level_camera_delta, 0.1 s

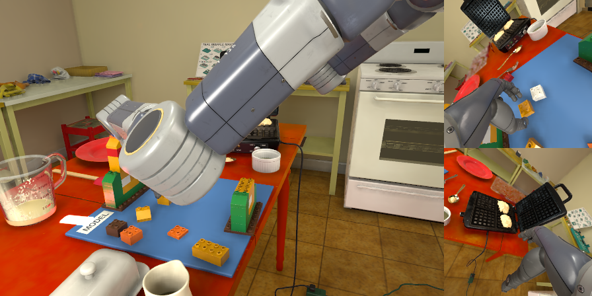R 356 175 1101, 0 100 0, -78 0 63, 96, tips 15 -12 123, 21 106 124, 4 106 125, -13 107 122, -28 104 102. L -153 363 697, 0 100 0, -29 0 -96, 44, tips 15 -17 125, 24 -76 126, 6 -76 125, -10 -40 66, -21 -40 60. Base. Camera 414, -1 35 94, 100 2 0

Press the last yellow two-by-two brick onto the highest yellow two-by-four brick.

R500500500t500500500 L500504500500500500501t500501500l499500500 B500500500
